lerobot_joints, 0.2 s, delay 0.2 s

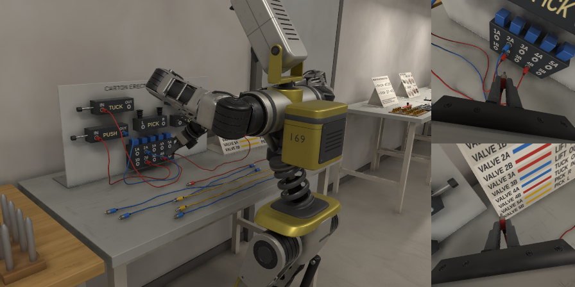R joints 108 61 -120 116 43 -70 94, 525 -335 162, 65 -32 -69, -44 -90 0, 13. L joints 103 1 -123 91 -121 77 -59, 537 28 109, 66 27 -70, 37 -93 -1, 12. Torso joints 443. Base. Camera -539 887 526, 67 -69 -27, -72 -70 2
{"right_j1.pos": 107.8, "right_j2.pos": 61.3, "right_j3.pos": -119.6, "right_j4.pos": 115.6, "right_j5.pos": 43.4, "right_j6.pos": -70.4, "right_j7.pos": 93.9, "right_grip.pos": 11, "left_j1.pos": 103.2, "left_j2.pos": 1.4, "left_j3.pos": -123.2, "left_j4.pos": 91.0, "left_j5.pos": -120.5, "left_j6.pos": 76.5, "left_j7.pos": -58.5, "left_grip.pos": 11, "t1.pos": 443.3, "forward.pos": 0.0, "left.pos": 0.0, "turn_left.pos": 0.0}

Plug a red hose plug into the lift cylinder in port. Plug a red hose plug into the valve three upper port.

{"right_j1.pos": 109.1, "right_j2.pos": 55.7, "right_j3.pos": -116.3, "right_j4.pos": 116.2, "right_j5.pos": 47.4, "right_j6.pos": -63.3, "right_j7.pos": 84.4, "right_grip.pos": 0, "left_j1.pos": 104.1, "left_j2.pos": 6.6, "left_j3.pos": -125.3, "left_j4.pos": 91.7, "left_j5.pos": -126.8, "left_j6.pos": 63.7, "left_j7.pos": -68.8, "left_grip.pos": 0, "t1.pos": 442.7, "forward.pos": 0.1, "left.pos": 0.0, "turn_left.pos": 0.0}
